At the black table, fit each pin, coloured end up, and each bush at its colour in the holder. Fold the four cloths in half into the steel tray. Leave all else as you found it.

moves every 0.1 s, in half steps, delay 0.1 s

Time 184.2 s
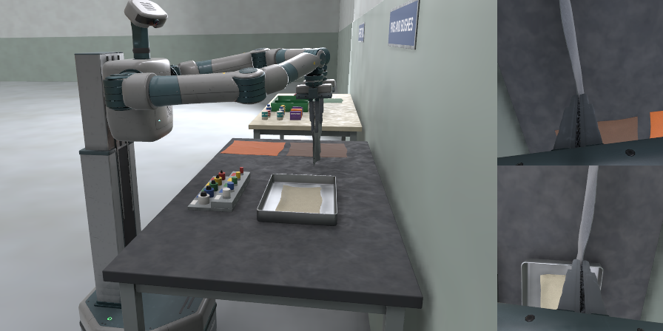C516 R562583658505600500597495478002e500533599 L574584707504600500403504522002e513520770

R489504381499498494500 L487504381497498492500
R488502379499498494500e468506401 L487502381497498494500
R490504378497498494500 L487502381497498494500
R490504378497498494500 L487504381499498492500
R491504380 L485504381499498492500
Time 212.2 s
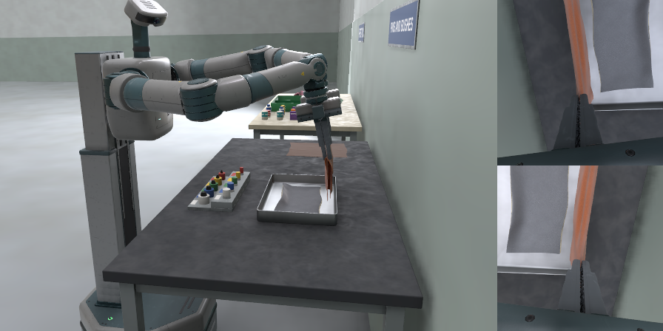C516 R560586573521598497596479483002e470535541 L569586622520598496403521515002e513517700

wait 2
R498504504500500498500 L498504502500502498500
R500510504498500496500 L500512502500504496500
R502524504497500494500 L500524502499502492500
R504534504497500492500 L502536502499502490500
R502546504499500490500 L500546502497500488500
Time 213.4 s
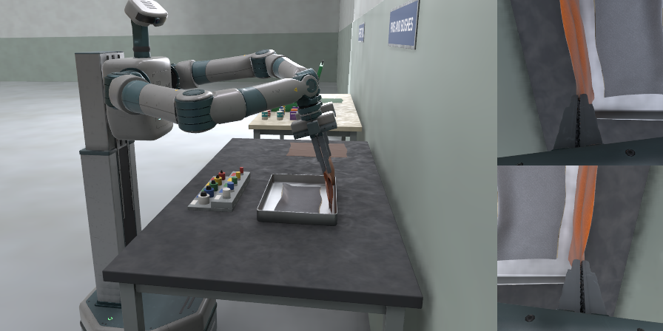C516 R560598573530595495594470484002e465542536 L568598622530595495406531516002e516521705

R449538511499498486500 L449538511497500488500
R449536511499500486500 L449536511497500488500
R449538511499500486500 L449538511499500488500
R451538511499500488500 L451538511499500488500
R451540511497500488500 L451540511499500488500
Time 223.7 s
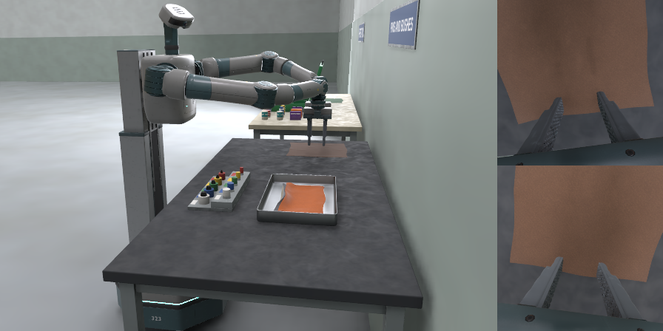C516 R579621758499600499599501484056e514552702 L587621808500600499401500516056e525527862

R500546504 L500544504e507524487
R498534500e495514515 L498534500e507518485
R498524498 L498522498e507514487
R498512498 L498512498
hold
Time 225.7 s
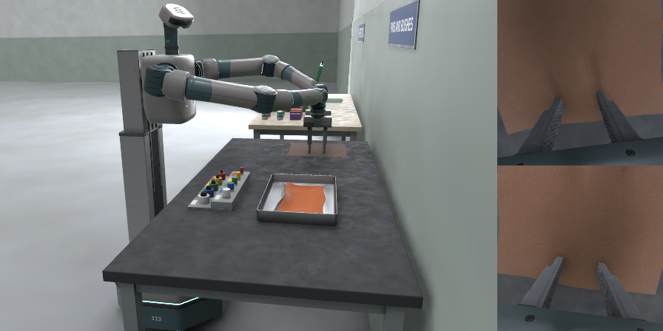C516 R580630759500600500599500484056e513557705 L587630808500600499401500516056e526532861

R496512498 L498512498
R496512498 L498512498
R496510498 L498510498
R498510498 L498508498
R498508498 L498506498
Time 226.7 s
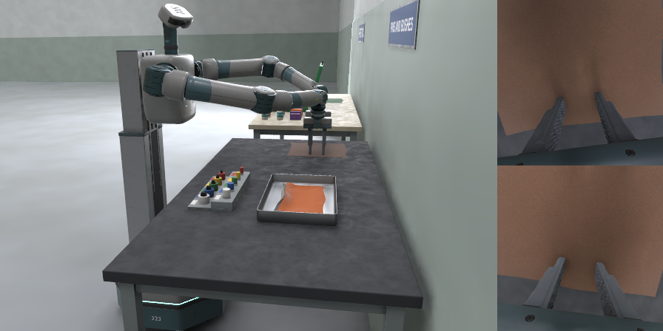C516 R579631759500600500599500484049e513558706 L587631808500600500401500516049e526533860

hold
R498504496500500500492 L498504498500500500492
hold
R498504496500500500493 L498504500500500500493
hold
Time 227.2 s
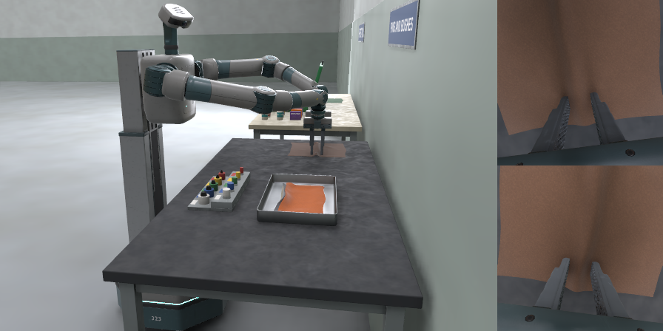C516 R580631759500600500599500484029e513558706 L587631808500600500401500516029e526533860

R496504498500500500492 L496504500500500500492
hold
R496504498500500500492 L496504500500500500492
hold
R498506496500500500493 L498504500500500500493
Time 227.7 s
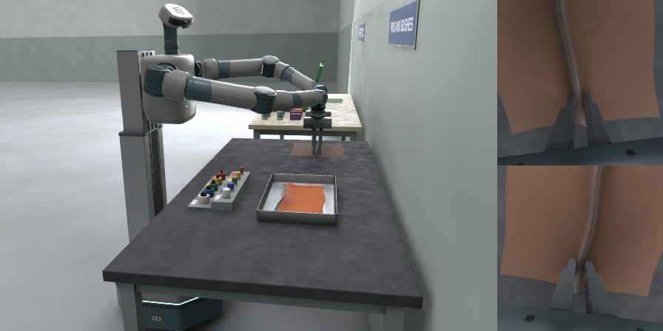C516 R579631759500600500599500484014e513558706 L587631808500600500401500516015e526533860

R498506496500500500493 L498504498500500500493
R498504496500502500495
hold
hold
R498506496500500500500
L496506500
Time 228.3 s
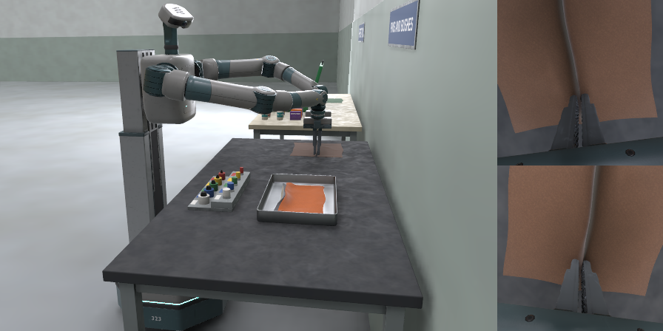C516 R579631759500600500599500484005e513558706 L587631808500600500401500516006e526533860

L496504500500500500495
R498504496
hold
L496506500
hold
hold
R498506496
L496504500
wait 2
R498498496 L496498500
R498490496 L496490500
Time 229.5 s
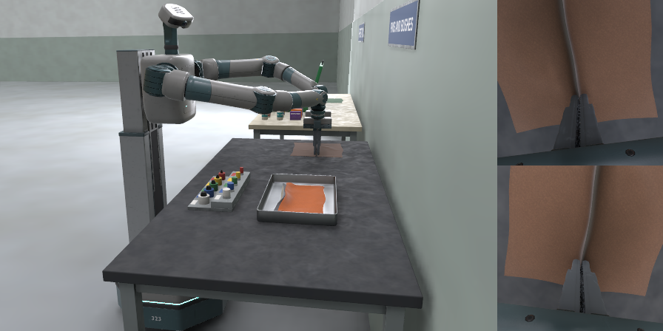C516 R579631759500600500599500484002e513558706 L587631808501600499401501516002e526533860

R498476496 L496476500
R498460498 L498460498
R496442498 L498442498
R496428498 L496428498
R496414498 L496414498502500502500e496458498
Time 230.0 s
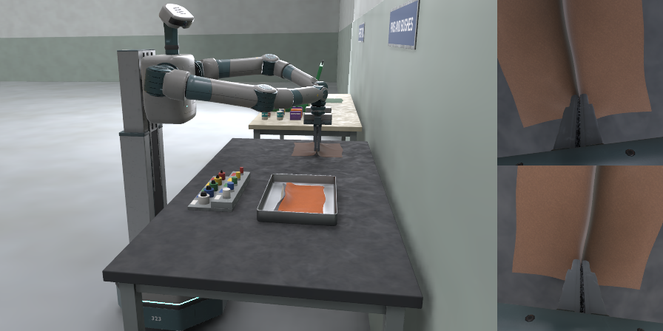C516 R580625759500600500599500484002e514556704 L587625808500600499401500516002e526531861

R496402498 L498400498e496450496
R496390498 L498390498e495446494
R496384496 L498384498e494450497
R495382494 L498382496500500500500e492448497
R495382490 L497382490500500498500e493448493
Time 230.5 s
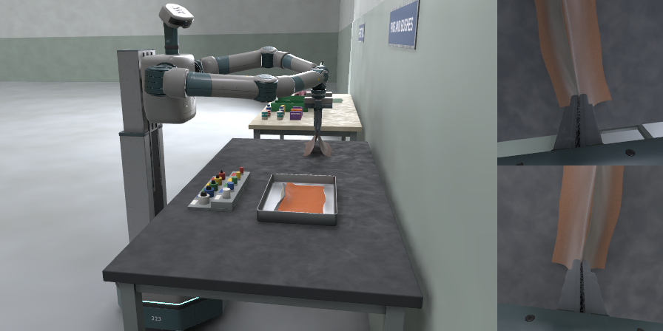C516 R580605759500600500599500484002e515546703 L587605808500600500401500516002e524521862

R495390470500500498500 L497390472e498448478
R495402448500500496500 L495402450500500496500
R494426420499500494500 L495426422499500494500
R492452400499500494500 L495450402499500494500
R491476388499500494500e490496396 L493474390499500494500
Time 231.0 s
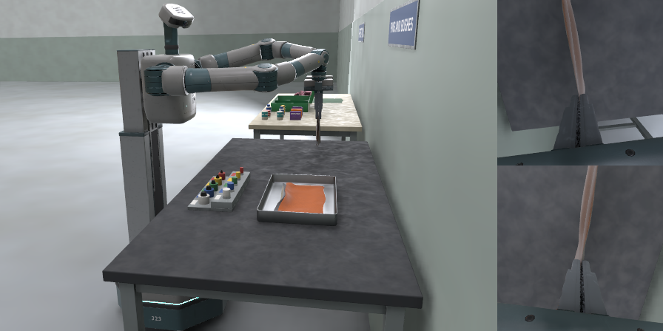C516 R579586751503600499599497484002e515534696 L587586800502600499401502516002e523510859

R491490384499502494500e486500393 L493488384499500494500
R491498382499502494500 L493496382499500492500
R491500382499500494500 L493500382499500492500e522494414
R491502380499500494500 L493502382499500492500e521498408
R491500380 L493502382497500492500e519500408
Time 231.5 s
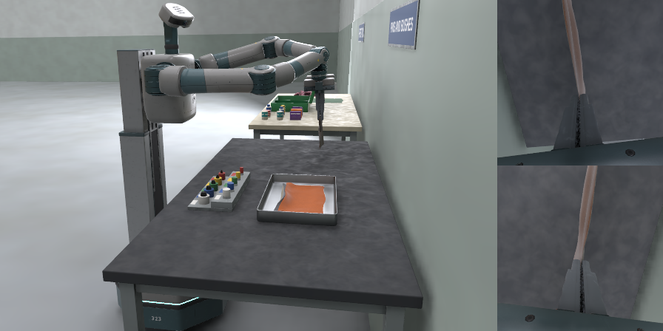C516 R578584728507600499598493484002e512534674 L587584777506600499401506516002e528508845

R493500380497500494500 L493500380e517504406
R493500380497500494500 L493500382497500492500e517506402
R493500382497500494500 L493502382e512508398
R491502382497500494500 L493502382499500492500
R491500382497500494500 L493502382499500492500
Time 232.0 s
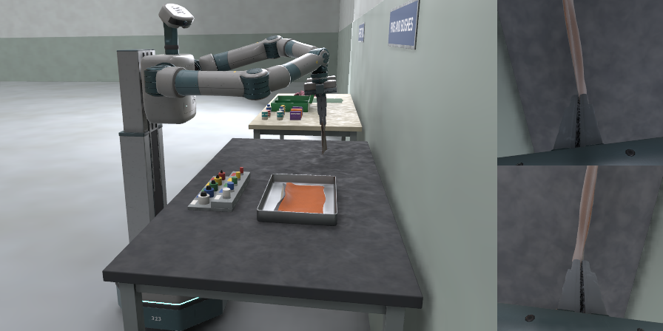C516 R577585704511599498598489484002e506536655 L586585754510599498402511516002e531507827

R491502382497500494500 L493500382499500492500
R493502382499502494500 L493500382499502492500e497516390
R493502384499500494500 L493500384497502492500e493514390
R493500390499500494500 L491502390e490516394
R492500396497500494500 L492500398497500494500
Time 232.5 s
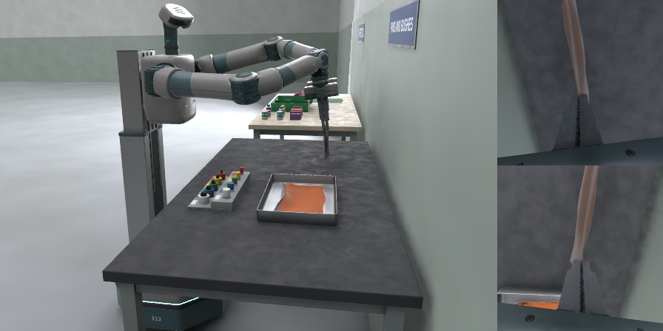C516 R576586681515599498597485484002e497538639 L585585730515599498403515516002e531509806

R493500408497502494500 L493500410497500494500
R494500418497502494500 L494500420499500494500
R495498430 L495500430499500494500
R494498440498500496500 L496500440
R495498450 L495500450500500496500
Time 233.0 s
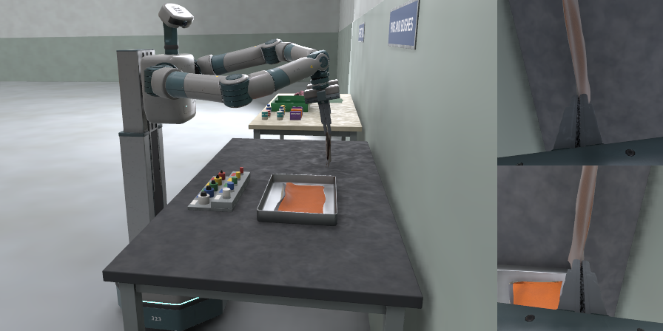C516 R576586663519598497597481483002e489539629 L584586712518598497403518516002e528512789

R496498460500500496500 L496498460498500496500
R497498470 L497498472
R496498480e491498491 L496498480
R497498488 L497498490500500498500
hold
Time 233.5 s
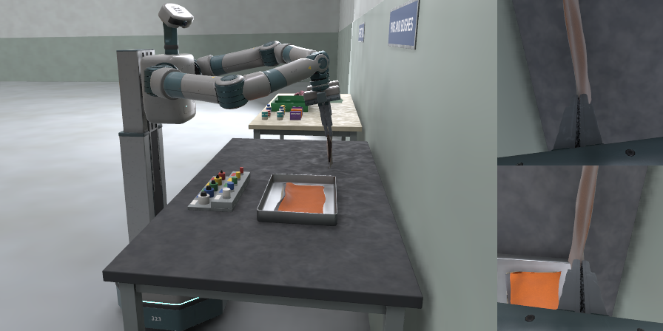C516 R575586656520598497596479483002e485539625 L584586705520598497403520516002e526514781

hold
hold
hold
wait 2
R499496506 L497498508
hold
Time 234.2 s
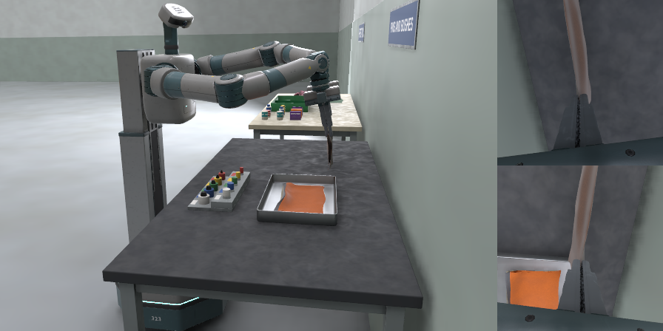C516 R575586655520598497596479483002e485539625 L584586704520598497403520516002e526514780

hold
hold
hold
R498498502
B500499500
L498498504 B500493500
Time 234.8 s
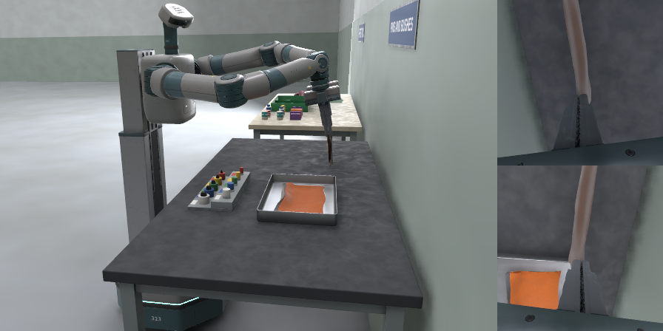C516 R575586656520598497596479483002e485539625 L584586705520598497403520516002e526514781

B500484500
B500474500
B500464500
B500455500
B500447500
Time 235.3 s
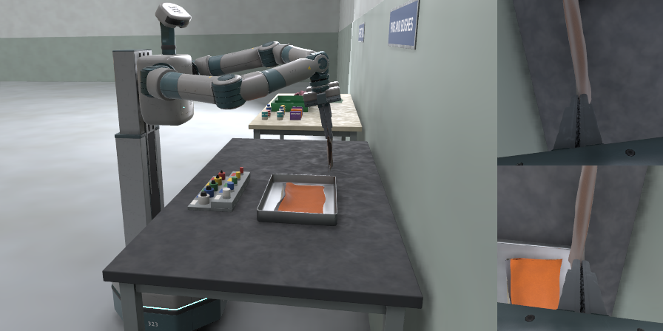C516 R573586644520598496596479483002e483539615 L582586693520598496403520516002e524514770

B500442499
B500438499
B500436500
B500435500
B500436500
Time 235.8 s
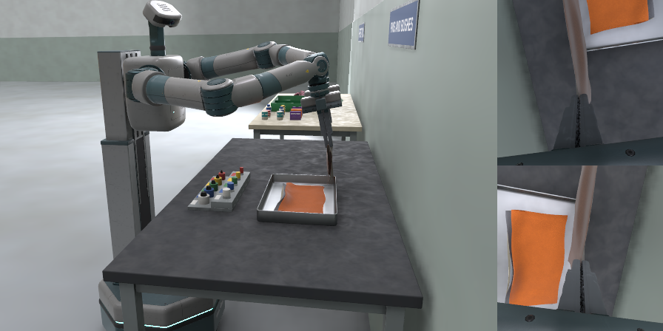C516 R568586611520598497596479483002e478539584 L576586660520598497403520516002e519514739

B500440499
B500445500
B500451500
B500458500
B500467499
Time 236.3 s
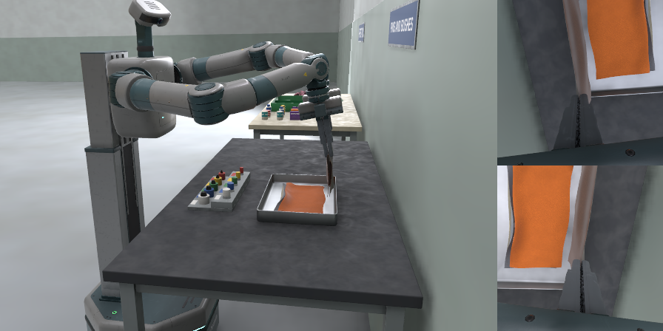C516 R563586581520598497596479483002e473539553 L571586630520598497403520517002e514514709

B500478500
B500488500
hold
hold
hold
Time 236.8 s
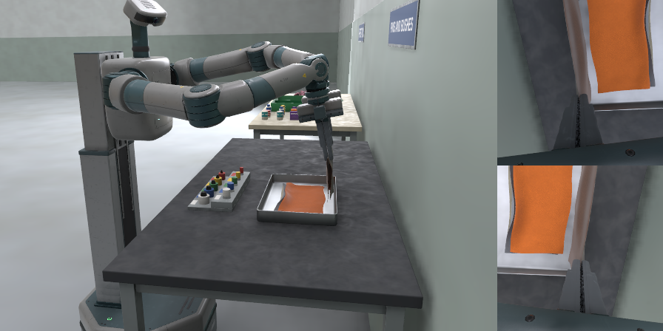C516 R561586573520598497596479483002e471539543 L570586622520598497403520517002e512514698

hold
hold
hold
hold
hold
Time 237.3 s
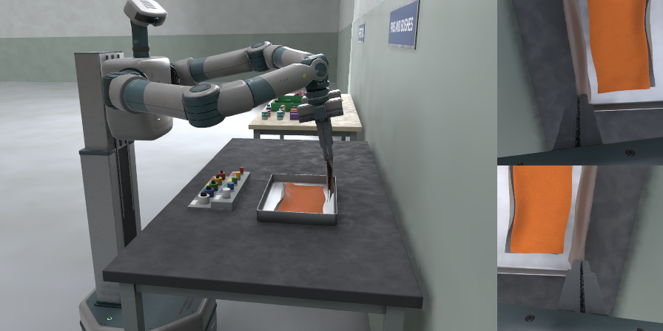C516 R561586573520598497596479483002e471539542 L570586622520598497403520517002e512514698

hold
L496498502
hold
hold
R498504502 L498504502500500498500
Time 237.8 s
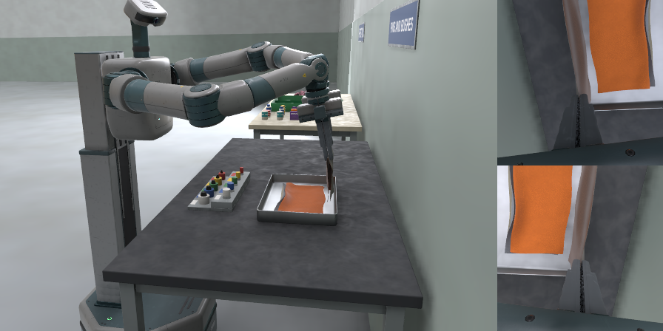C516 R561586573520598497596479483002e471539543 L570586622520598497403520517002e512514698

R498510502498500496500 L498512502500500496500
R498524502497500494500 L498526502499500494500
R500536502497500490500 L498538502497500490500
R498550502499500488500 L496550502497500488500
R496558502499498486500 L494558505497500486500
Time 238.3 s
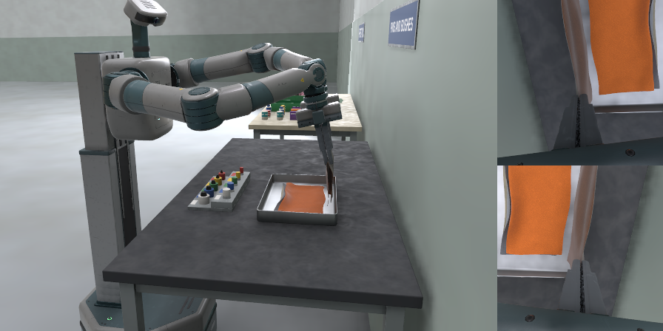C516 R561591573523597496596476483002e470541541 L570591622524597496404524516002e513515699

R484558506496498484500 L484558506497500486500
R471554507496500484500 L471552507496500484500e508504521
R457548510496500484500 L457546510496500484500e506494522
R449542511498500484500 L447540513496500484500
R445540511499500486500 L443540514497500486500
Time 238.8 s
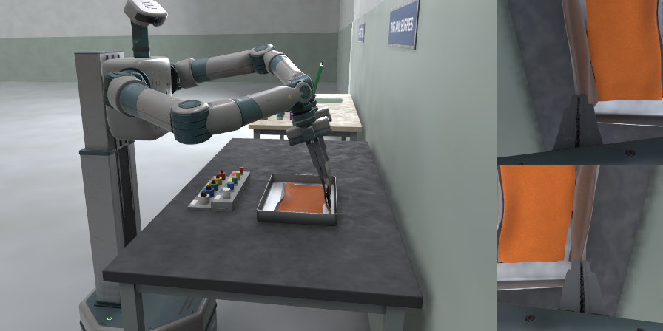C516 R557602574534594494593466484002e463548536 L566602623534594494407534516002e515516704

R445540511499500486500 L443542514497500486500
R447542511497500486500 L445544511497500486500
R447544511497500486500 L447544511499500486500
R447544511497500486500 L447542511499500486500e497500492
R447542511498500484500 L447542511499500486500
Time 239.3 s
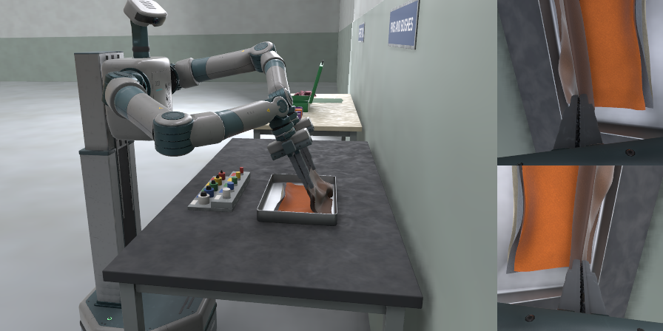C516 R547611575543590492589456485002e452555529 L555611625543590492411544515002e515515707

R445542511498500484500 L445542511497500486500
R447540511498500484500 L445542511497500486500
R449536511497498486500e456518482 L449538511497500486500
R453532511497498488500 L453532511499500488500
R459526510497500490500 L459526510499500490500
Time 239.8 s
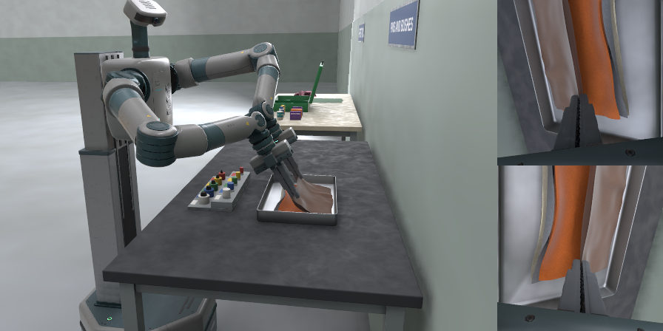C516 R537619577552585491584447486002e442560524 L545619626552585491416552514002e515516705

R467520509499500492500 L465522509499500492500
R475514506499500494500 L475516506499500492500
R480510506 L482510506
L488504503
R492502503500500498500
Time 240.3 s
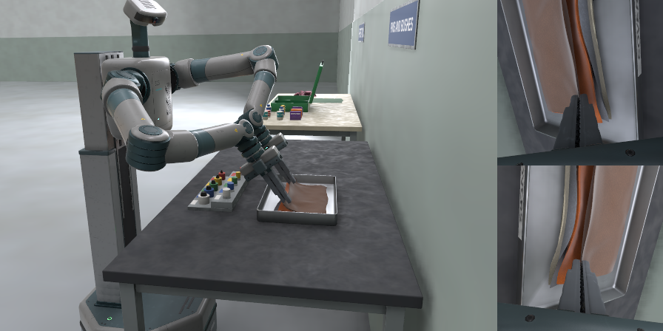C516 R531623578556582491581443486002e436562522 L539623627556582490419557514002e515518702

hold
hold
L498498502
hold
R500496502500500500516 L498498502500500498516
hold
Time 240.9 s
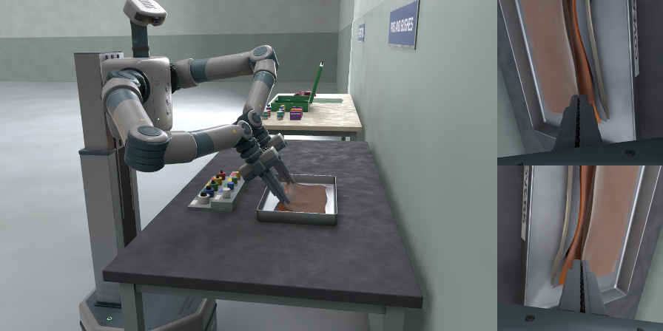C516 R530623578556582491581443486002e436563522 L539623627556582490419557514002e515519702

R498494502
R496494502 L496496502
R492494503 L492496503498500500500
R486496503 L486494505
R480494506 L480494506
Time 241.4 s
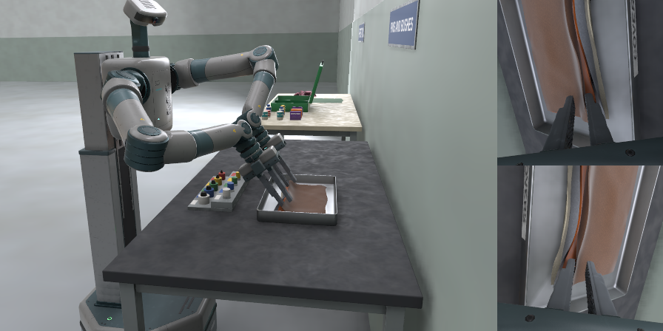C516 R530623578556582491581443486018e436563522 L538623627557582490419558514018e514519702

R475492506 L475492506
R473486507 L473488507
R473476507498500500500 L473476507e493478495
R475462506 L475460506
R476444504 L477444508500500502500
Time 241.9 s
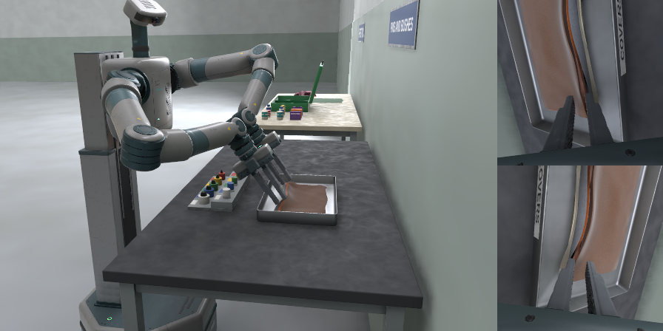C516 R525621579556582490581443486018e433562521 L534621628557582490419558513018e514517702

R478428498500500504522 L479430512500500504522
R475416490501500508500 L480420522503500508500
R474410480503500514540 L483410532503500514540
R469408469504500520525 L482408546504500518525
R466408457504500522530 L483408558504500522530e496432581
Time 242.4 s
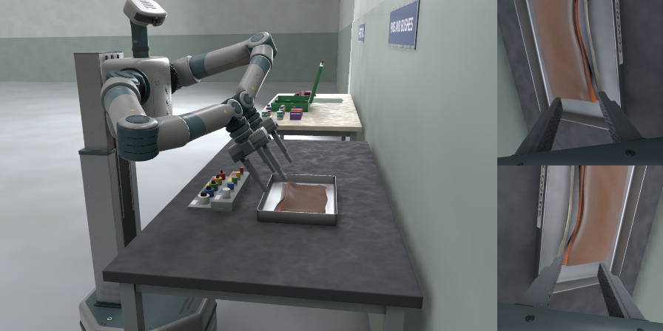C516 R521606577553584491583447486066e432555518 L530606632553584491417554514066e513506707

R463410447504500524500 L484412568504500524500e495436591
R462414439504500526525 L485416576504500526525e493444597
R464422435504500526500 L487424578504500526500e493456597
R464430435504500526512 L489432575504500526512e493466593
R468440443504500524500 L490442567504500524500
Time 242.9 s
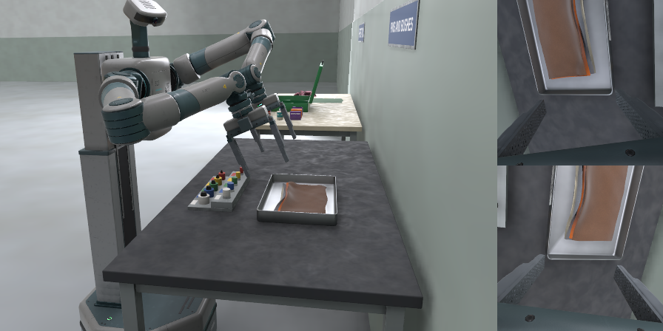C516 R514590565538592494591462485127e427544515 L527590645538592493409539516127e512493725

R473450452502500520500 L492452559504500522500
R479464466502500516500 L492464543504500516500
R486474477501500512500 L493476531501500512500
R491484489
L497492510
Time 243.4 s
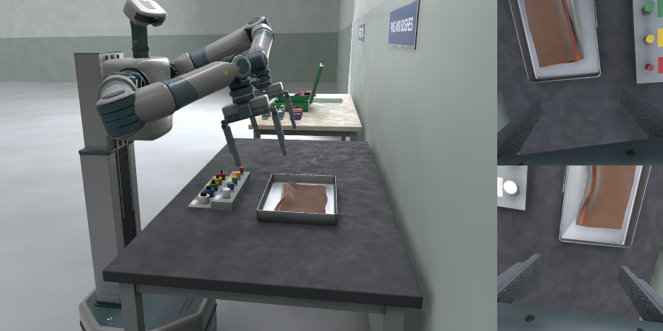C516 R510582557526596496595473484128e424539514 L526582654526596495405527516128e510490738

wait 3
L498498502
hold
hold
R498498504 L500498500
hold
hold
R498498502
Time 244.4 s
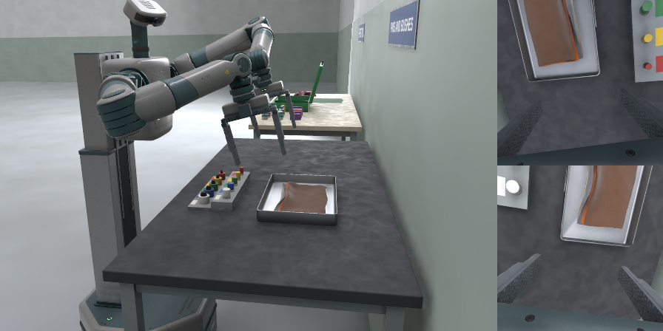C516 R510581557525597496595474484128e425539514 L526581655526597495405526516128e510490739

hold
hold
hold
hold
hold
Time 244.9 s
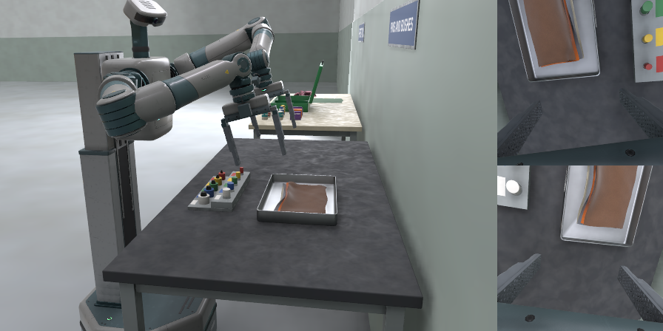C516 R510581557525597496595474484128e425539514 L526581655526597495405526516128e510490739

hold
hold
hold
hold
hold
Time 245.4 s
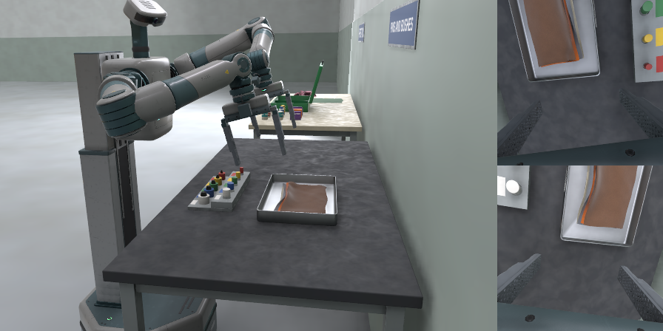C516 R510581557525597496595474484128e425539514 L526581655526597495405526516128e510490739

done
